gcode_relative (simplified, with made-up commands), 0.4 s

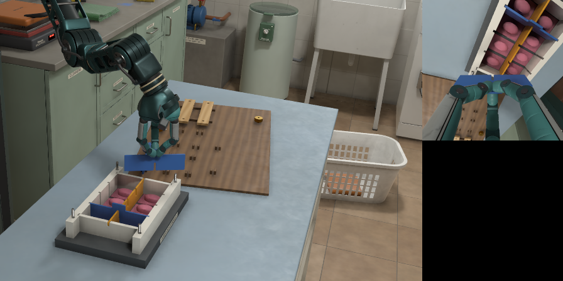R 404 -481 161, -2 7 -100, -90 42 5, 1, tips 0 -7 151, 6 4 151, -10 6 153. Base. Camera 356 -1729 800, 13 89 -44, 99 -10 8

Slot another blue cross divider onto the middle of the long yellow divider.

G91 G1 X-52.4 Y-51.6 Z-27.0 A0.1 B0.4 C-22.0 S0.0
